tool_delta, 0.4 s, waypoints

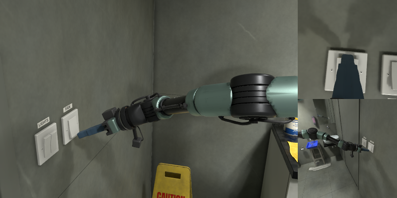R -197 355 770, -88 43 23, -25 0 -97, 0. Camera 1526, 0 30 95, 100 -1 0

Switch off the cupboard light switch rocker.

R493502514500500500501
